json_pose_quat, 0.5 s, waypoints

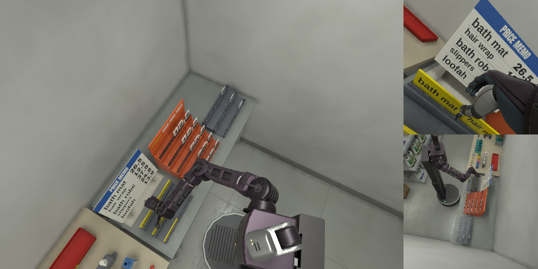R 563 -59 191, 13 -3 -99, 96 -26 13, 27, tips 12 20 105, 20 59 106, 6 59 105, -8 34 55, -18 33 49. Base. Camera 240 72 1483, 11 -43 -90, -97 -24 -1
{"arm": {"position": [0.563, -0.059, 0.191], "rotation": [0.053, 0.791, 0.608, 0.041], "gripper": 0.027, "thumb": [0.012, 0.020, 0.105], "index": [0.020, 0.059, 0.106], "middle": [0.006, 0.059, 0.105], "ring": [-0.008, 0.034, 0.055], "little": [-0.018, 0.033, 0.049]}, "base": [0.000, 0.000, 0.000]}

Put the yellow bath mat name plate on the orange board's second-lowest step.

{"arm": {"position": [0.571, -0.047, 0.176], "rotation": [0.054, 0.791, 0.608, 0.042], "thumb": [0.012, 0.019, 0.105], "middle": [0.005, 0.059, 0.105], "ring": [-0.009, 0.034, 0.055], "little": [-0.018, 0.032, 0.050]}, "base": [0.000, 0.001, 0.000]}
